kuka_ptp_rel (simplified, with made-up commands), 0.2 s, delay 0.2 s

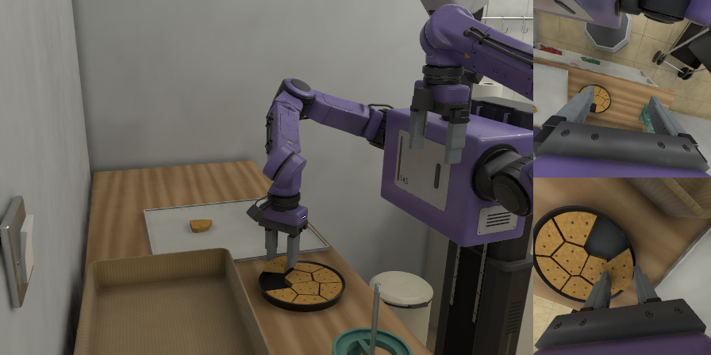R joints 111 10 67 87 86 88 6, 486 19 46, 1 -1 -100, 62 -79 2, 41. L joints 156 61 79 125 91 140 -164, 260 200 318, 0 0 -100, 0 100 0, 94. Torso joints 688. Base. Camera 866 954 566, -33 -89 -32, -94 34 1

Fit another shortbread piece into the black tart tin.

R: PTP_REL {A1 -0.23, A2 -0.03, A3 -0.32, A4 0.30, A5 -0.54, A6 -0.60, A7 0.66}
R: GRIP(38.7)
